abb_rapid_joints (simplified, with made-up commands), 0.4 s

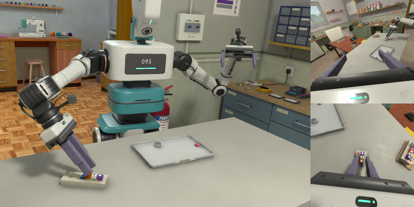R joints 69 45 -41 49 91 -90 -66, 627 -368 59, 27 54 -80, 89 -46 0, 26. L joints -4 56 68 126 -67 88 -15, 358 361 308, 76 -58 -30, -62 -78 -7, 128. Torso joints 343. Base. Camera 1401 -536 518, -86 41 -30, 41 91 7
T_ROB_R: MoveAbsJ [69.2,45.5,-40.9,48.9,90.5,-89.9,-65.5], v10, fine, tool0;
T_ROB_R: g_MoveTo 26.4;
T_ROB_L: MoveAbsJ [-4.3,55.7,67.9,125.5,-66.8,87.8,-14.7], v10, fine, tool0;
T_ROB_L: g_MoveTo 128.0;
Set_torso [342.7];
Set_base [0.0,0.0,0.0];

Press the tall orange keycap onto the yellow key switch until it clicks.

T_ROB_R: g_MoveTo 0.4;
